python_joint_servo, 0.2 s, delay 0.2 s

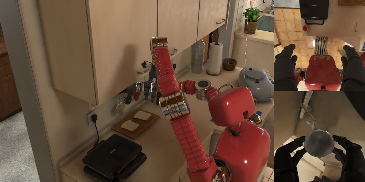R joints 99 28 -106 53 -136 -16 13, 851 -134 384, 80 61 3, 45 -55 -70, 69, tips 19 -43 146, 18 42 147, -18 40 147, -18 -41 146. L joints 158 7 -121 64 -25 107 -42, 398 40 580, 0 0 -100, 0 -100 0, 126, tips 18 74 147, 18 -74 147, -18 -74 147, -18 74 147. Torso joints 506. Camera -298 1122 1325, 53 -69 -50, -80 -59 -2
right.servo_j([1.721, 0.482, -1.849, 0.924, -2.378, -0.276, 0.231])
right.gripper.move(0.069)
right.move_thumb(0.019, -0.043, 0.146)
right.move_index(0.018, 0.042, 0.147)
right.move_middle(-0.018, 0.040, 0.147)
right.move_ring(-0.018, -0.041, 0.146)
left.servo_j([2.756, 0.115, -2.117, 1.109, -0.429, 1.876, -0.734])
left.gripper.move(0.126)
left.move_thumb(0.018, 0.074, 0.147)
left.move_index(0.018, -0.074, 0.147)
left.move_middle(-0.018, -0.074, 0.147)
left.move_ring(-0.018, 0.074, 0.147)
torso.move(0.506)

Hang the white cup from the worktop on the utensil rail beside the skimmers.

right.servo_j([1.716, 0.486, -1.842, 0.930, -2.377, -0.273, 0.223])
right.gripper.move(0.096)
right.move_thumb(0.019, -0.056, 0.146)
right.move_index(0.018, 0.059, 0.146)
right.move_middle(-0.018, 0.055, 0.147)
right.move_ring(-0.018, -0.055, 0.146)
